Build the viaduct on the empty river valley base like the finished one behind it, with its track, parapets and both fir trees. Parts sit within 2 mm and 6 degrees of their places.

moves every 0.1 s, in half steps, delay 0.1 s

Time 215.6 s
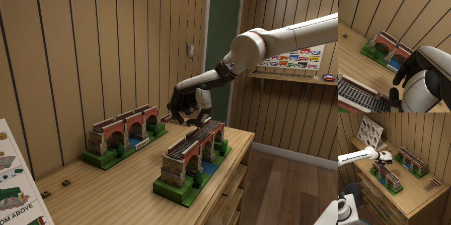C519 R514566411487599502418489557000t524552655i525583657m509561604r486558593l469556584e639487344

R492524618506502503500
R494524617
R494526617505500501500
R494526617505500501500
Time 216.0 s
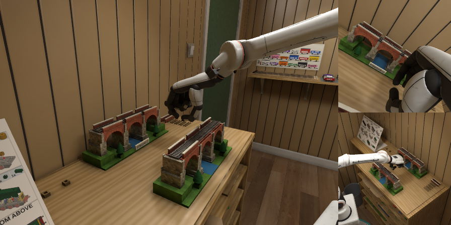C519 R511571437486599503419487556000t524552655i525583657m509562605r486557594l470555585e626487354

R494526617i501499500m499500501
R494524617505502504500
R492524618505500504500
R493524615506500503500i500499499
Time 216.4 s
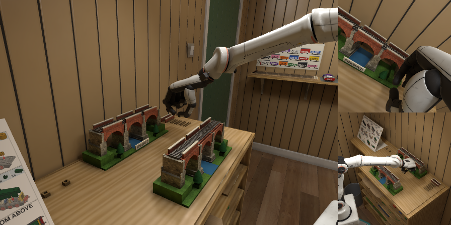C519 R510577462486599505418485556000t524552655i526582657m508561605r486557594l470555585e614491370

R493524615
R493524615
R493524615505500504500
R492524613506500503500
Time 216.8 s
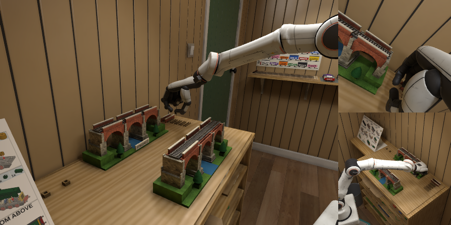C519 R508582488485599507418484555000t524552655i526582657m508561606r486557594l470555585e605500387

R490524614506500503500
R491528612
R494538589505502504500
R496546560
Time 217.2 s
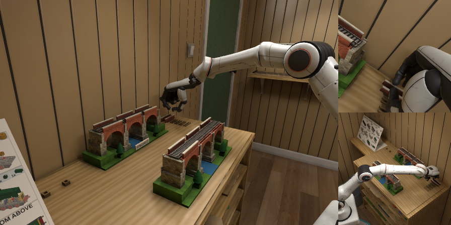C519 R505588513484598509418482554000t524552655i526582657m508561606r486557594l470555585e598516406

R496540530
R499530510504500502500
R501514497
hold
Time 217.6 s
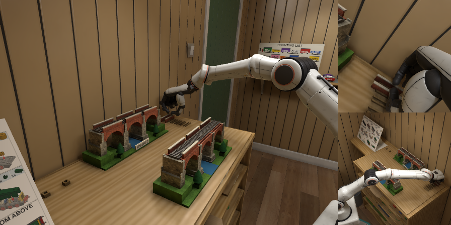C519 R505596522483598510418480554000t524552655i526582657m508561606r486557594l470555585e596525412

hold
hold
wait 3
R501498497
Ri501500500
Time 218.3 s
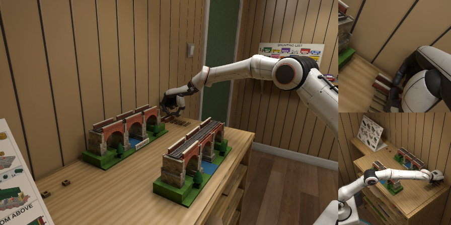C519 R505597522482598511418479554000t524552655i526582657m508561606r486557594l470555585e596524412

R501496497
hold
hold
R502506499
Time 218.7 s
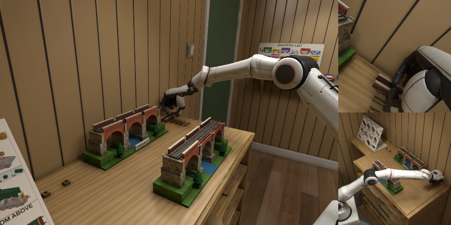C519 R505597521482598511418479554000t524552655i527582657m508561606r486557594l470555585e596524412

R502514499
R502518499
R502512499i499500500m501500500
R502504499
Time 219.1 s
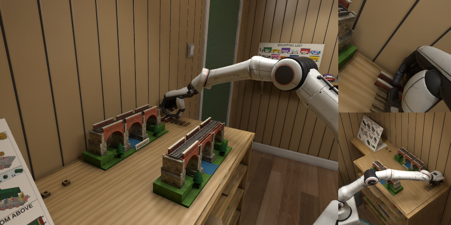C519 R505600521482598511418479554000t524552655i527582657m508561606r486557594l470555585e596525412

hold
Ri499500500
hold
Rt500503500i499497500
Rt500505500i500495500
hold
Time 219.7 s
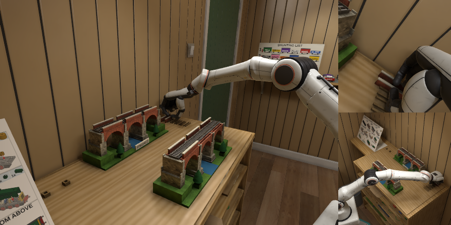C519 R505600521482598511418479554000t524553655i526581657m509561606r486557594l470555585e596525412

Rt500504500i501495500
Rt500500499i500499499
R502488499t501502498i501496498m500501498r500500498l500501498
R502474499t501503497m500500496r500500496l501501497
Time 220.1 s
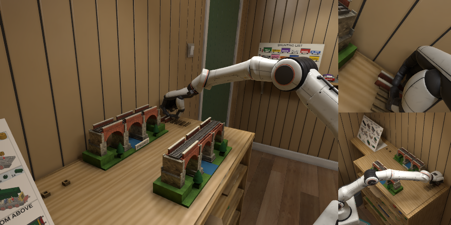C519 R505600521482598511418479554000t524556655i526578657m509561605r486557594l470555585e596525412

R501454495502500499500t501504498m500499495r500500496l501501496
R504440484i500496498m500500495r500500496l501501496
R512444449501500497500t501505498m500500495r500500496l500500496
R521458416t501506497i501495497m500500495r500500496l500501497
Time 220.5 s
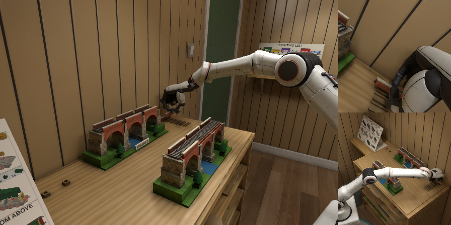C519 R505590519483598512418479554000t524556654i526577657m509561599r486557589l470557580e597521410

R522462395500500496500t501507497i501494497m500500496r500501496l500501497
R525464388m500500496r500501496l501501497
R525466388500498496500t501508496i501493496m500501496r500501496l501501497
R526466385499498494500m500501496r500501497l500501497
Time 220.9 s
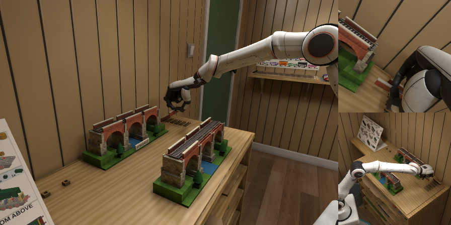C519 R510582497484598513418480554000t524556655i526577657m509562594r486557584l470558576e604503393

R526464385
R526464385499500494500m500501497r499502498l500501498
R528464384499500494500
R528464384497498495500
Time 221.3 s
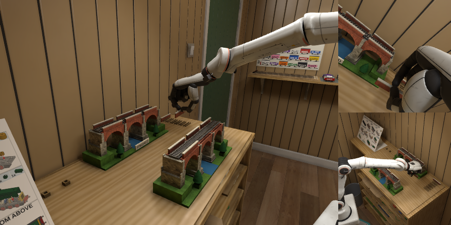C519 R516575472487598514418481554000t524556655i526577657m509563590r486559581l469559573e614492373

R527464387497498495500m500501500r500502498
R526464390498498492500
R525464388
R525464388497500495500
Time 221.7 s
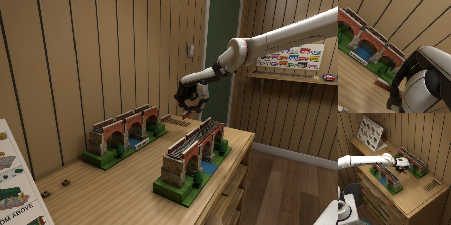C519 R522567448490598514417484553000t524556655i526577657m509564589r486561580l469559573e627487354

R526466390497500495500
R527466387499500494500
R526470385499498494500
R525482391497498495500
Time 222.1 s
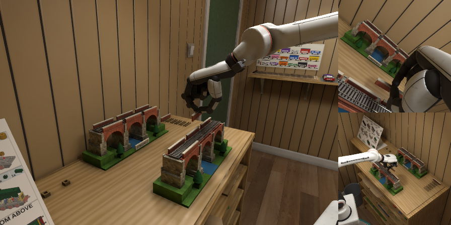C519 R527560423492599515417485554000t524556655i526577657m509564589r486561580l469559572e642487340

R520514419497500495500
R511542452497500495500
R504548479497498495500
R500534493
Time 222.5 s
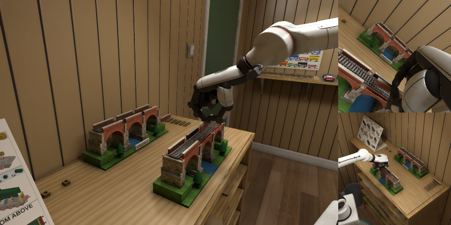C519 R531564408495599515416488553000t524556655i526577657m509564589r486561580l469559572e654490336

R502516499
hold
hold
R500500500
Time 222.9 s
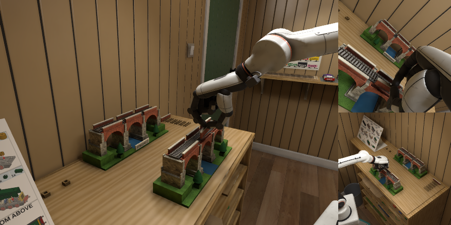C519 R531567408496599514416489553000t524556655i526577657m509564589r486561580l469559572e654490337

hold
hold
R501508502498502501500
R502516503
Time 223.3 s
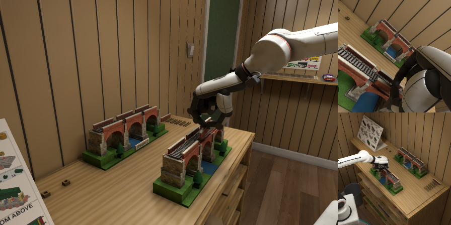C519 R531567408496599514416489553000t524556655i526577657m509564589r486561580l469559572e653490337

R501516502498502501500
R500510500
R502506499
R503504501
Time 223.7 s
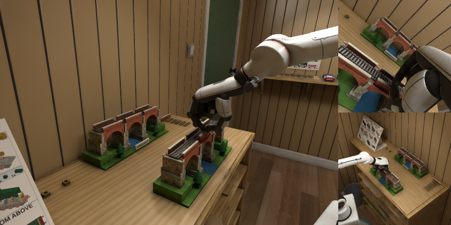C519 R531571408496599513417489554000t524556655i526577657m509564589r486561580l469559572e652489337

R501504502
R500504500
R501504497
R501502497
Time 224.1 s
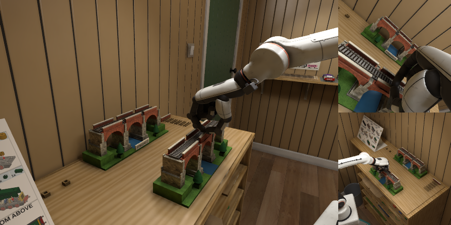C519 R530572408496599513417489554000t524556655i526577657m509564589r486561580l469559572e652489337

R500504500498500501500
R501506502495500503500
R504506502491500505500
R505504504491500508500
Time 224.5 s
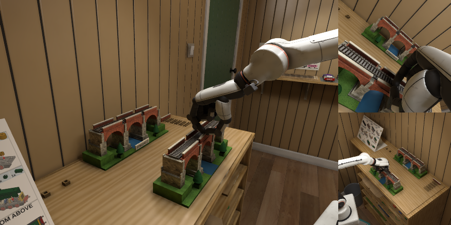C519 R530573408494599511417489555000t524556655i526577657m509564589r486561580l469559572e652489337

R503504505492500507500
R502502503493500504500
hold
hold
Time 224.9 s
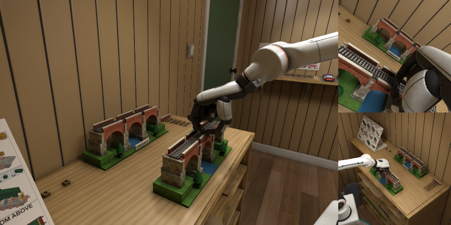C519 R531574408490599505417489555000t524556655i526577657m509564589r486561580l469559572e651489336

hold
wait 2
R501502502
hold
hold
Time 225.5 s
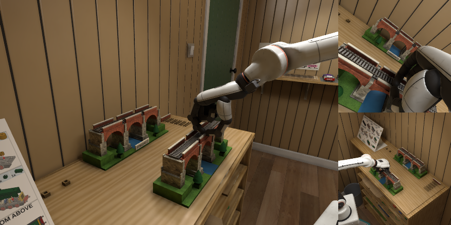C519 R530574408490599505417489555000t524556655i526577657m509564589r486561580l469559572e651489336

Rt501506497i501495498
Rt500502499i500498499
Rt500499500i500501500
R503502501t500498500i500502500
Rt500497500i500503500
Rt500497500i500503500
R501498502m500499503r500499502l500499502
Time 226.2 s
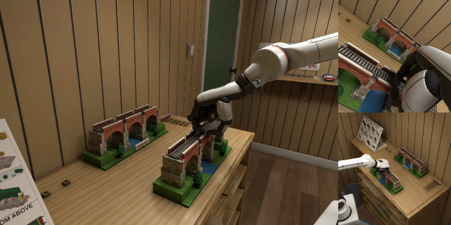C519 R531574408490599505417489555000t524553655i526579657m509564589r486561580l469559572e651489336

Ri499502500m500499508r500499505l501497504
R501496502m500499508r500498505l501497508
R500486500m500499506r500498509l500499505
R501470502501500502500m499500503l500499503
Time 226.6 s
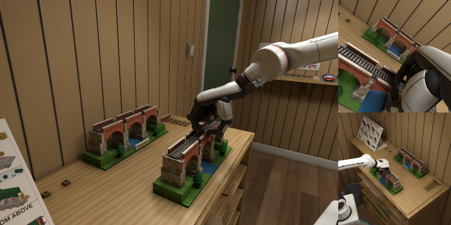C519 R531574408490599505417489555000t524552654i526582657m509563597r486559585l470556578e651489336

R498454517502500503500m499500503r500499507l500500502
R493446539502500503500m500500503r500500503l501500502
R481470576503500505500i500499500m500500503r500500503l501500502
R472500607503500505500m500500503l501500502
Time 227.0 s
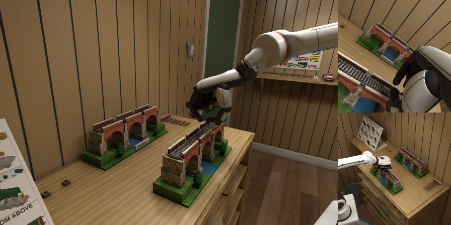C519 R529564414488599506418486555000t524552654i525583657m509562600r486558592l469556581e650489335

R468522620503500505500m500500503l500500503
R469528622506500506500m500500503
R472530623507502508500m500500503l500500502
R473530620507502508500
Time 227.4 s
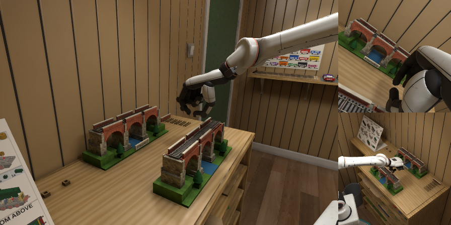C519 R522569440485599508418483554000t524552654i526582657m509562604r486558594l469556584e633486347

R472530618506502506500
R470530619506502506500
R470530619507500508500
R470530619507500508500
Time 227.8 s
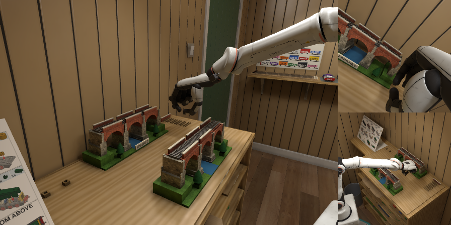C519 R515575466482598510418479554000t524552654i526582657m509562605r486558594l470556585e619489365

R471528621507502508500
R470528619507502508500
R471528617508502509500
R469528618508500509500
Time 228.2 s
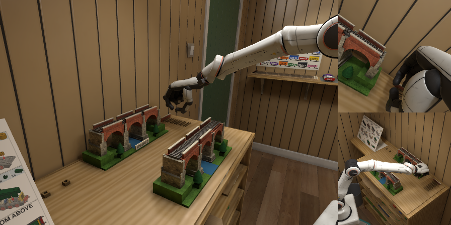C519 R508582493478597513419475553000t524552654i526582657m509562605r486558594l470556585e607498386

R469528618507500508500
R469530613507502508500
R474538594507502508500
R481546571507502508500
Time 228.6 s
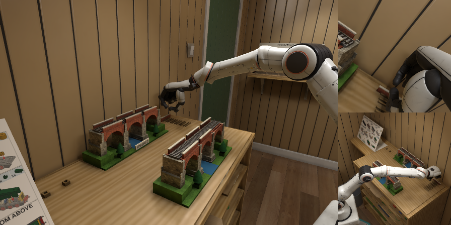C519 R501588518474595515420470552000t524552654i526582657m509562605r486558594l470556585e599515405

R489542537
R497532511
R500516500
hold
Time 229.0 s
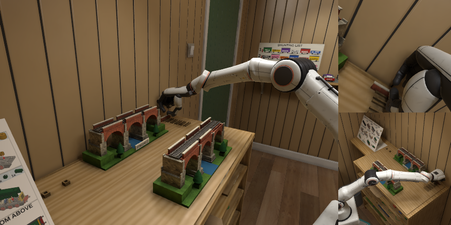C519 R499597525472594517421467552000t524552654i526582657m509562605r486558594l470556585e596526413

hold
R501498497
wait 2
R501498497
R501496497
R501496497
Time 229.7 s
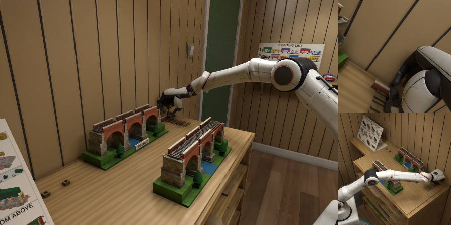C519 R499597525472594518421467552000t524552654i526582657m509562605r486558594l470556585e596525413

hold
hold
R503508498501500502500
R503516498
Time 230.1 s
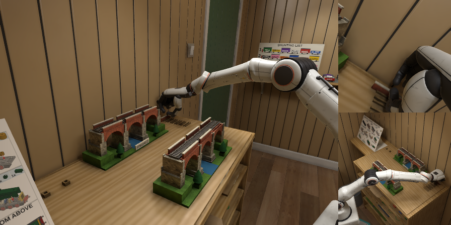C519 R499597525472594518421466552000t524552654i526582657m509562605r486558594l470556585e596525413

R502518499
R502514499
hold
R502500499
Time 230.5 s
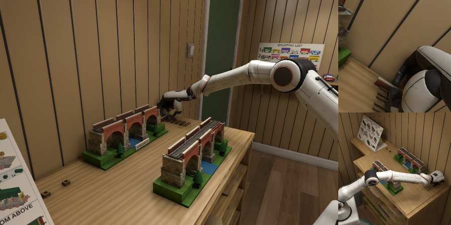C519 R499601525471594518422466552000t524552654i526582657m509562605r486558594l470556585e596526413

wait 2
Rt500505500i501495500
hold
Ri500495500
Rt500500499i500498499
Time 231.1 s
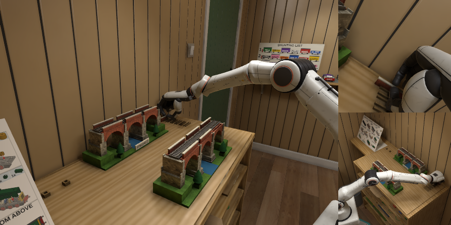C519 R499601525471594518422466552000t524555655i526579657m509562605r486558594l470556585e596526413

Rt501503498i501496497m500500498r500500498l501500498
Rt501506497i501493496m500499495r500500496l501500496
R501492497t501507496i501493496
R501480497m500500495r499500496l501501496
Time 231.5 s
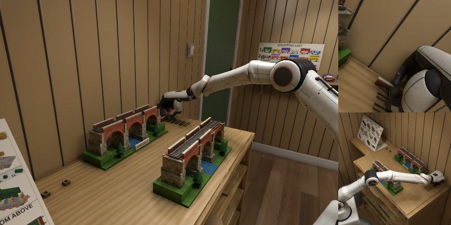C519 R499601525471594518422466552000t524554654i526578656m509562603r486558592l470556583e596526413

R502462496t501507497i501495498m500500495r499500496l501501496
R505446493r500500496
R515442470501498497500t501507497m500500496r500501496l500501497
R532448435500498496500t501507497i501494497m500500496r500501496l500501497
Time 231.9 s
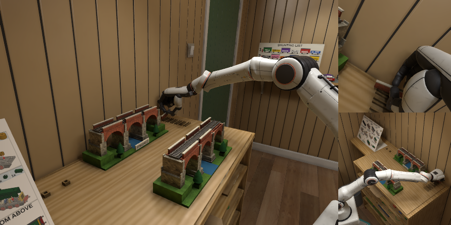C519 R499594524471594518422466552000t524556654i526577656m509561597r486557587l470557578e597523411

R543456410499500494500
R550458399499500494500t501507497i501493497m500501496r500501496l500501497
R551460396498500492500
R552460394498500492500
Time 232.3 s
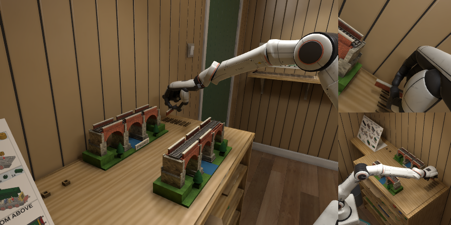C519 R508584508474595519421468552000t524556654i526577657m509561592r486558583l470558575e604506397

R549460397498500492500m500502498r499502498l500501499
R551460396497498490500
R551460396495498491500
R551460396495498491500
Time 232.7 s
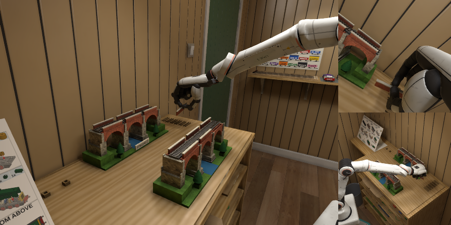C519 R519575485478596520420471552000t524556654i526576657m509564589r486560580l469560573e615492376

R551460396497498490500
R553460395497500490500
R553460395
R550460399496498493500
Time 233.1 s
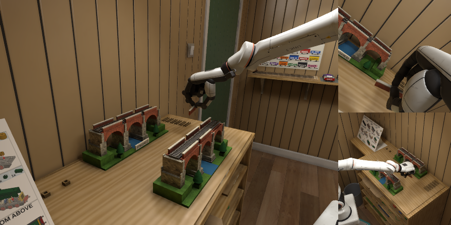C519 R530566463483597519419475552000t524556655i526576657m509564589r486560580l469560573e628487355

R551464396497498490500
R551470396496500489500
R544492412497500490500
R529526442495498491500
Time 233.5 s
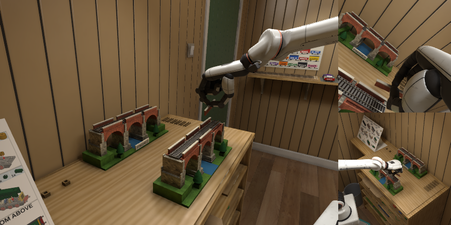C519 R541559440487597519418479553000t524556655i526576657m509564589r486560580l469560573e643488334

R516546468
R506540490497500495500
R502526499
hold
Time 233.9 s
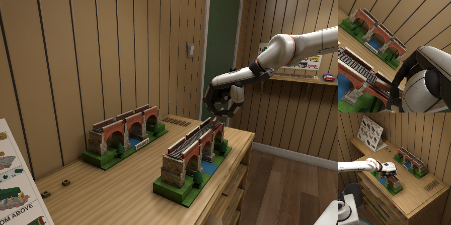C519 R546566431491598518417483553000t524556655i526576657m509564589r486560580l469560573e648490330

hold
hold
hold
hold
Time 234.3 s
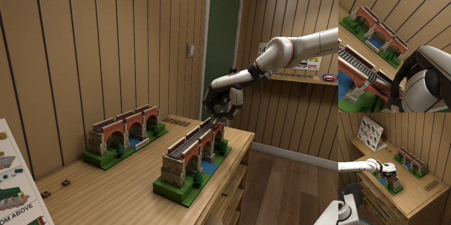C519 R546567431492598517417484553000t524556655i526576657m509564589r486560580l469560573e647489330

R501500502
hold
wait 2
R502502499495500503500
R503504501491500505500
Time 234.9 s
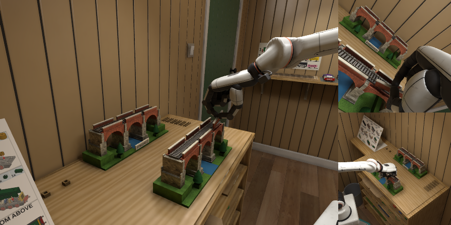C519 R546567432492598517417484553000t524556655i526576657m509564589r486560580l469560573e647489330

R504506502488502507500
R503508501487502510500
R503506501489502509500
R503506501490502506500
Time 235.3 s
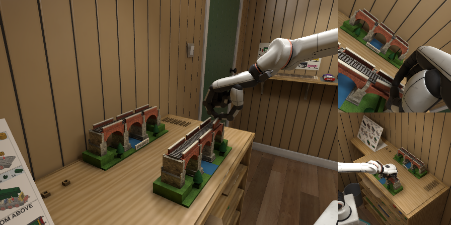C519 R546569431486599509418484555000t524556655i526576657m509564589r486560580l469560573e645489331

R501506502
R501508502498500501500
R502508499
R502506499
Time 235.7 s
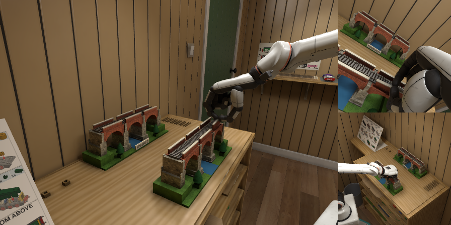C519 R546570431484599504419484556000t524556655i526576657m509564589r486560580l469560573e643489332

R500504500
R500504500
R501504497
R501502497
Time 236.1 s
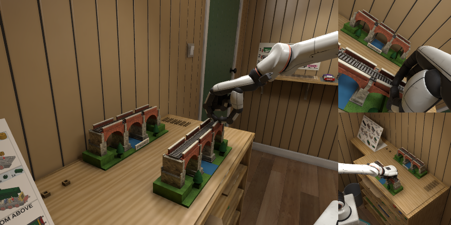C519 R546572431484599504419484556000t524556654i526576657m509564589r486560580l469560573e643488332

R499504498497500502500
R501506502495500503500
R505506504493500504500
R505504504491500508500
